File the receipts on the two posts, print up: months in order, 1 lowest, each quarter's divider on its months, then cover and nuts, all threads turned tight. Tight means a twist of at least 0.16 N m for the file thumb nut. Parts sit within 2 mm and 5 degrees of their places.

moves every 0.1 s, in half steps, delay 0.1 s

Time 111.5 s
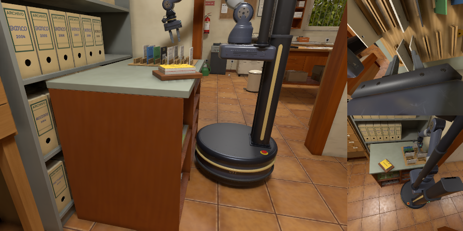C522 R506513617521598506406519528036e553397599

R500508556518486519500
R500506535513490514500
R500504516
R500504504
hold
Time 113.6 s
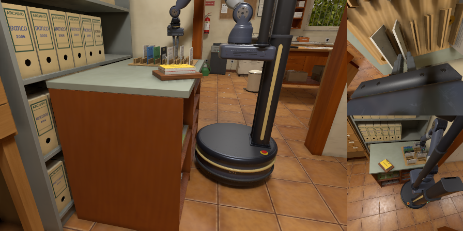C522 R506523630504598520402500519012e553398603

R502500499500500500500
hold
R500496500
R500482500
R502460499
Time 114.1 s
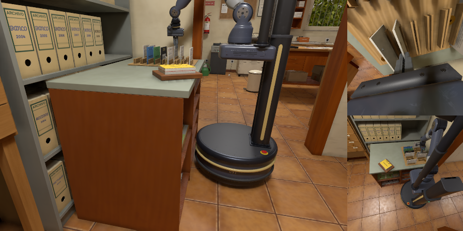C522 R506523630504598520402500519003e553398603

R502432499
R503410494498502497500
R504400475491506489500
R503402454485512483500
R505416432481516479500
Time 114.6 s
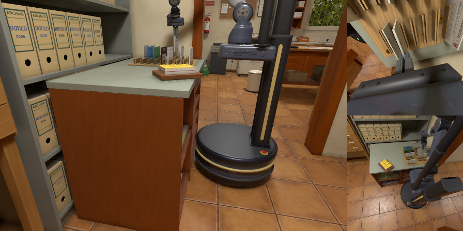C522 R506504628508598518402504521003e563391599

R504430412478516474500
R502456397477516472500
R502480388477518472500
R503492382477518472500
R501498382475518473500
